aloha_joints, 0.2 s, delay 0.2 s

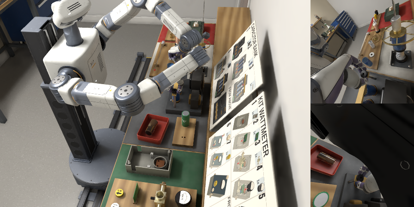R joints 100 19 -88 64 132 -112 -106, 523 -82 145, 1 0 -100, -95 31 -1, 20, tips 15 29 124, 24 63 126, 6 64 125, -10 41 66, -22 39 59. L joints 130 1 -141 72 143 -106 172, 523 120 144, 0 0 -100, 67 -74 0, 19, tips 15 -30 125, 24 -64 126, 6 -64 126, -10 -40 66, -21 -39 60. Torso joints 546. Base. Camera 673 -1025 986, -18 70 -69, 98 19 -7
[2.274, 0.018, -2.452, 1.252, 2.490, -1.853, 3.003, 0.20, 0.015, -0.030, 0.125, 0.024, -0.064, 0.126, 0.006, -0.064, 0.126, -0.010, -0.040, 0.066, -0.021, -0.039, 0.060, 1.751, 0.326, -1.530, 1.119, 2.305, -1.963, -1.846, 0.21, 0.015, 0.029, 0.124, 0.024, 0.063, 0.126, 0.006, 0.064, 0.125, -0.010, 0.041, 0.066, -0.022, 0.039, 0.059, 0.546, 0.000, 0.000, 0.000]

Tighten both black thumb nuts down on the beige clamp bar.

[2.263, 0.042, -2.396, 1.281, 2.409, -1.857, 2.969, 0.02, 0.016, -0.047, 0.119, 0.022, -0.053, 0.123, 0.006, -0.056, 0.123, -0.010, -0.040, 0.063, -0.020, -0.039, 0.057, 1.747, 0.354, -1.528, 1.143, 2.315, -1.911, -1.768, 0.03, 0.016, 0.036, 0.123, 0.023, 0.057, 0.125, 0.006, 0.059, 0.124, -0.010, 0.041, 0.065, -0.021, 0.039, 0.059, 0.547, 0.000, 0.000, 0.000]
